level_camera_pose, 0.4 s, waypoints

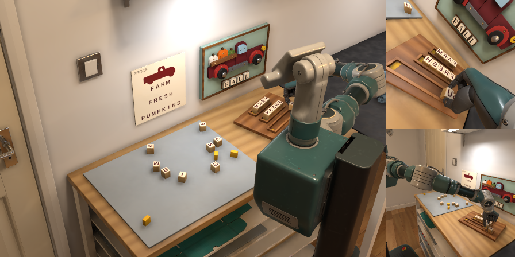R 415 1157 1720, 8 100 -4, -78 9 62, 11, tips 16 27 124, 16 63 126, 7 45 63, -10 43 56, -22 41 51. Base. Camera 1220, 0 60 80, 100 0 0
R604789680508600496422509562011t500500500i500500500m500500500r500500500l500500500 B500500500

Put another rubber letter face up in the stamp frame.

R604790680508600496422509561000t501514496i502487496l501499500
